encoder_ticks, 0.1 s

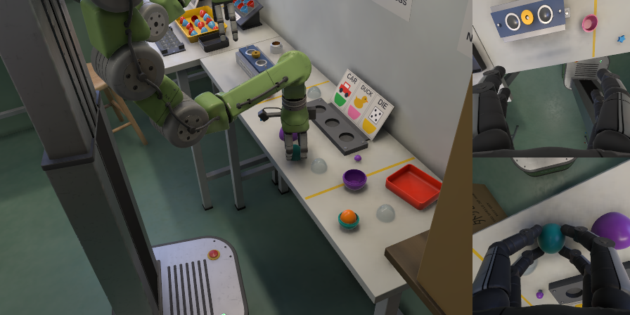R joints -26 -3 16 81 142 116 87, 418 -32 25, 0 0 -100, 16 99 0, 25, tips 19 -20 146, 18 21 146, -18 18 146, -18 -19 146. L joints 39 -38 66 90 106 164 157, 309 385 205, 0 0 -100, 1 -100 0, 126, tips 18 74 147, 18 -74 147, -18 -74 147, -18 74 147. Torso joints 824. Camera 183 -960 843, 6 75 -65, 98 -16 -10
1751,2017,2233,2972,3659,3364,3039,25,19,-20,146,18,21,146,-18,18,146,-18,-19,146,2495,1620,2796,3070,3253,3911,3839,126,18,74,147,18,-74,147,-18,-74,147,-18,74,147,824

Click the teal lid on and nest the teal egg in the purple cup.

1758,1998,2269,3000,3620,3432,2993,10,18,-9,143,18,6,141,-18,4,141,-18,-5,141,2495,1620,2796,3070,3253,3911,3839,126,18,74,147,18,-74,147,-18,-74,147,-18,74,147,824
